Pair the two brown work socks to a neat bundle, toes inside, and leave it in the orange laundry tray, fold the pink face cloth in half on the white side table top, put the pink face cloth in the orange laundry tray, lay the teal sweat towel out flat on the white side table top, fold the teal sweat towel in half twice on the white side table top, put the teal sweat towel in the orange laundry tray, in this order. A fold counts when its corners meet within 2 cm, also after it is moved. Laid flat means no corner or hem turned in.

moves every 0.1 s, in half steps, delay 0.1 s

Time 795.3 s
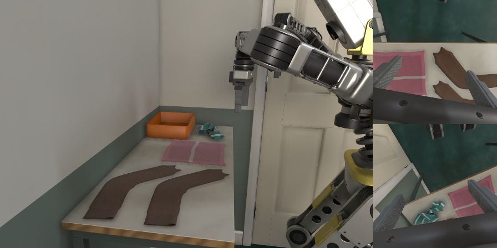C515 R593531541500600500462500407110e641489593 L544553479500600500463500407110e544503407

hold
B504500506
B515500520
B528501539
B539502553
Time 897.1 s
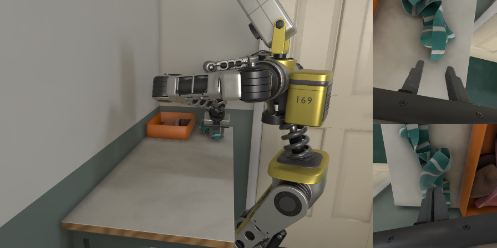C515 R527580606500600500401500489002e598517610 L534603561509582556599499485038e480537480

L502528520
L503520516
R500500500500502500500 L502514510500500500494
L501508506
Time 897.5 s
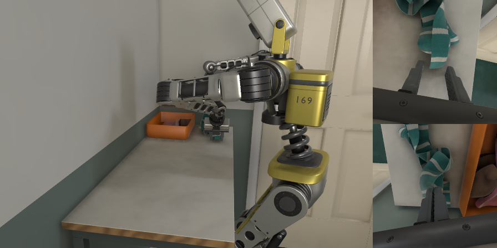C515 R527580606500600500401500489002e598517610 L535608565509582556599499485038e483541484

L502504502500500500488
L506500499
L508500498500500500490
L508500498e503494505
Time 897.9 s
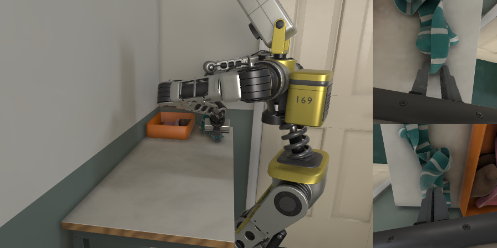C515 R527580606500600500401500489002e598517610 L536609565509582556599499485011e483542484

L506500499500500500495
L506498499500500500495
hold
L502500500
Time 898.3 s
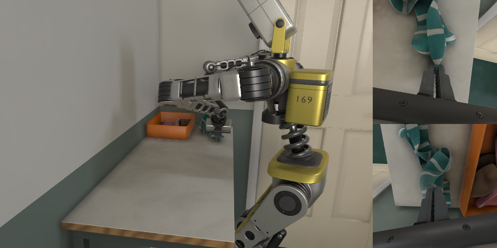C515 R527580606500600500401500489002e598516610 L537609565509582556599499485006e484541485

hold
L500500500500500500490
hold
hold
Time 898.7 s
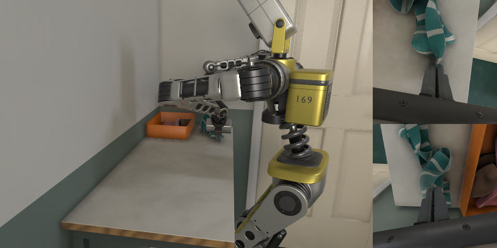C515 R527580606500600500401500489002e598516610 L537609565509582556599499485002e484542485

L500500500
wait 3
L497480484
L489460468
R500498498 L481440453
R502494498500502500500 L478430446498502500500
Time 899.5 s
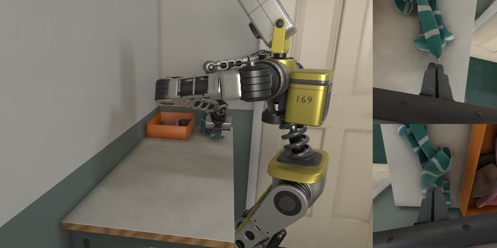C515 R527580606500600500401500489002e598516610 L536604560509582556599499485002e482539483

R502482491500508500500 L472426441493504504500e469428454
R503470485500512500500e504496499 L466426440489506505500e475416452
R501456477500518500500e499480496 L458426442485508507500
R502448473500522500500 L455426445481510508500
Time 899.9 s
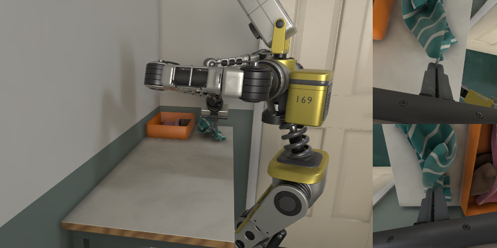C515 R527576604500600500400500496002e599515610 L529588548509585552598501482002e475525472

R503442469500524500500 L453426445479512509500
R506444470500524500500 L452428443479512509500
R505446468500524500500 L452432441479512509500
R506448462500524500500 L455436436480512511500
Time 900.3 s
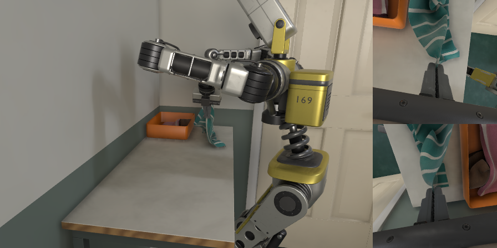C515 R528565598500600500401500511002e599510609 L520575538507591541597504475002e473510460

R510458455500520502500 L460442429482512510500
R515466447503516505500 L462452420484510512500
R518472441504516507500 L464458414486508511500
R519474436502516508500e509478494 L466462411486508511500e510480418
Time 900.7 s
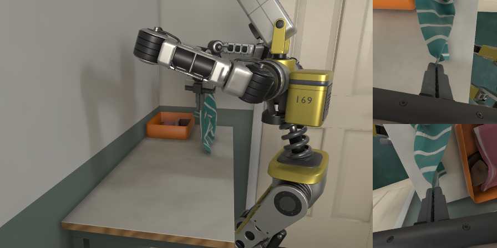C515 R531555587497600502404497527002e600507608 L510561520502596527594508466002e473503446

R519476436502514508500 L465464409486508511500e514484417
R519476436502514508500 L465464409486508511500e516492416
R519476436502514508500 L465462409486508511500e519500418
R519476436502514508500 L465462409487508513500e523504419
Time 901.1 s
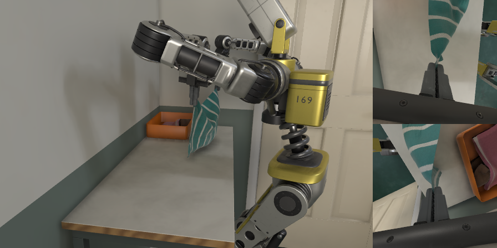C515 R534550574491600504408490537002e602502607 L503553501495598519591512460002e475500428

R519478438504514507500 L467464409487508513500e527508420
R518478441504514507500 L468466413488508511500e529516426
R515480447501512506500 L471470426490506508500e527514439
R512484461501510504500 L477478444491504506500
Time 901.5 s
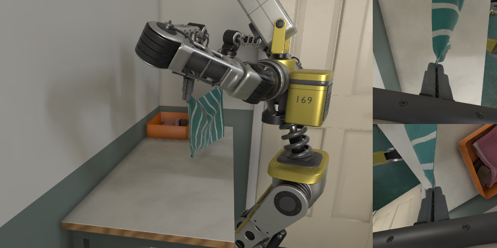C515 R538545561486599508413484546002e600496605 L496546483488599511587516453002e481502410

R508492480 L487488470493504506500
R503498493 L496496491497502503500
R500500500498500500500
hold
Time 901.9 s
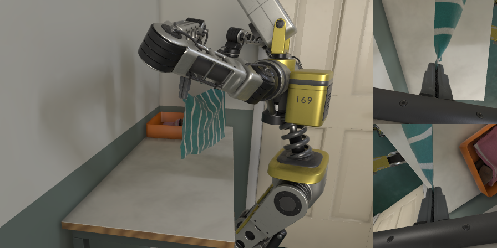C515 R540544557485599509414483549002e598493603 L494544477485599508586517451002e484504405

hold
hold
hold
B500500501
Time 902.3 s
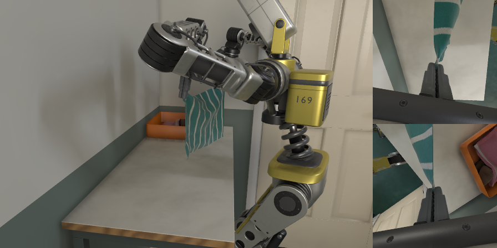C515 R540543557485599508414483549002e599493603 L494544477485599508586517451002e484504405

B498500509
B495500524
R500500498 B492500541
L501498496 B490499555
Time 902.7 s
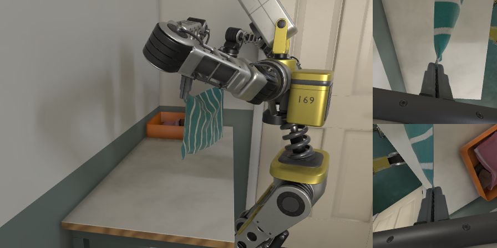C515 R537544554485599507412483545002e596493603 L496544473485599507588517455002e487504401

R498500498 B488499565
B488499569
B488500568
B489500562
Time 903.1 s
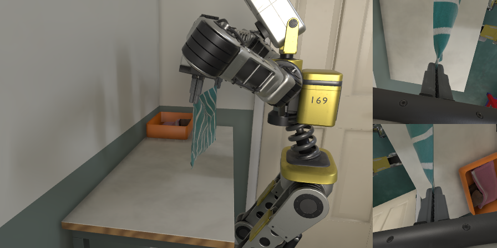C515 R529544541484599505405483527002e578493601 L504543453484599504595517472002e507504383

B490499551
B493499536
B497500519
R500500502
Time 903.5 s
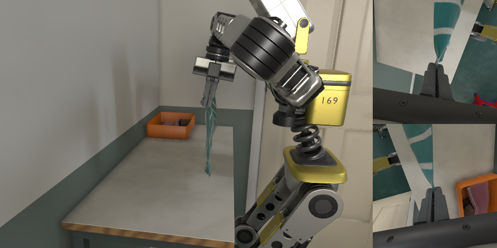C515 R525544532483599502402483514002e563493597 L512543441483599502597517486002e528504370

L497502503
L498500502
hold
R500500500
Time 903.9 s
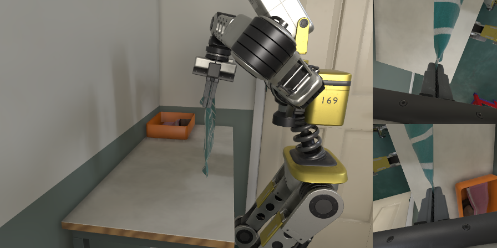C515 R525544532483599502402483514002e562493596 L511544441483599502598517486002e528504370

hold
hold
hold
hold
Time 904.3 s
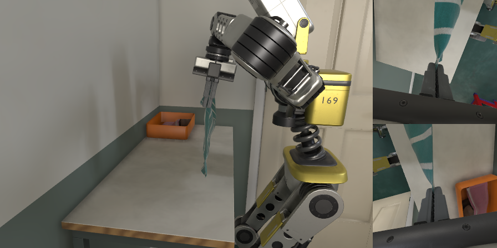C515 R525544532483599502402483514002e563493596 L512543441483599502598517486002e528504370

hold
hold
hold
hold
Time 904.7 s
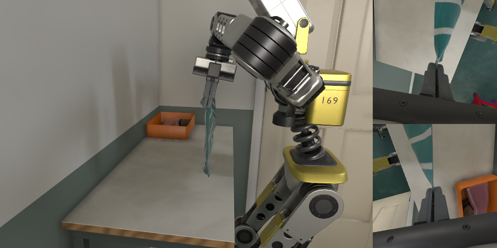C515 R525544532483599502402483514002e563493596 L512543441483599502598517486002e528504370

hold
hold
hold
hold
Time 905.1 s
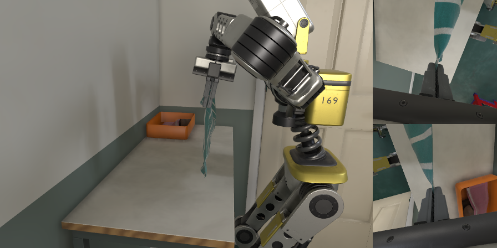C515 R525544532483599502402483514002e563493596 L512543441483599502598517486002e528504370

hold
hold
hold
hold
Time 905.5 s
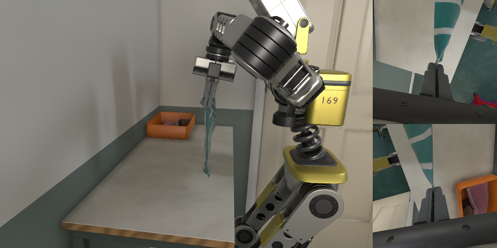C515 R525544532483599502402483514002e563493596 L512544441483599502598517486002e528504370

hold
R488520503 L486520503
R475542506 L471542507
R451558511500502500500 L447558510500502500500
